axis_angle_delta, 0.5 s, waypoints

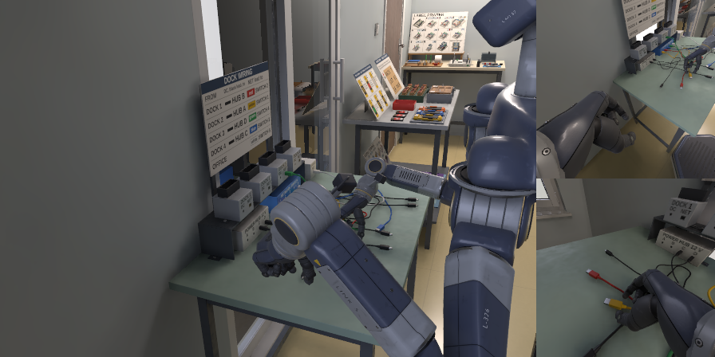R 413 -240 26, -27 43 -86, 84 54 1, 15, tips 15 26 124, 15 68 126, 6 44 74, -10 40 66, -22 39 59. L 364 301 273, -16 -34 -93, -91 42 0, 14, tips 15 -26 124, 16 -68 126, 6 -43 74, -10 -41 66, -21 -39 59. Base. Camera 119 891 714, 41 -83 -38, -90 -42 -6

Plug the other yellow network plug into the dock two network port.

right position: -0.5 0.8 -1.3; rotation: -0.90 -0.44 -0.02 1.7; gripper: 0.0; thumb: 0.1 0.9 0.0; index: 0.1 -1.3 0.0; middle: 0.0 0.0 0.0; ring: 0.0 0.0 0.0; little: 0.0 0.0 0.0
left position: 0.0 0.0 0.0; thumb: 0.0 0.0 0.0; index: 0.0 0.0 0.0; middle: 0.0 0.0 0.0; ring: 0.0 0.0 0.0; little: 0.0 0.0 0.0
base: 0.0 0.0 0.0
